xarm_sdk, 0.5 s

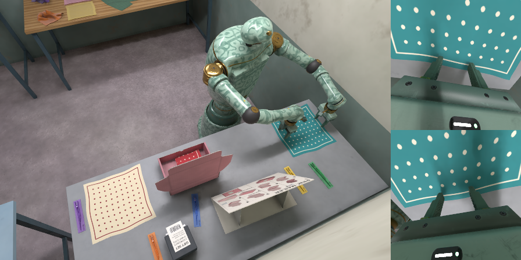R 501 24 826, 0 0 -100, 96 -29 0, 60. L 582 286 825, 0 -1 -100, -95 31 0, 60. Base. Camera 790 -892 2039, -44 33 -84, 60 80 1
right.set_servo_cartesian([500.8, 24.5, 825.6, 179.9, -0.2, 73.0])
right.set_gripper_position(461)
left.set_servo_cartesian([582.0, 286.4, 825.1, -180.0, -0.7, -107.9])
left.set_gripper_position(465)
base.move(0.0, 0.0, 0.0)

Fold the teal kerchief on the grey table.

right.set_servo_cartesian([500.4, 24.0, 817.0, 179.9, -0.3, 73.0])
left.set_servo_cartesian([580.2, 287.0, 817.4, -180.0, -0.7, -107.9])
base.move(0.1, 0.0, 0.0)
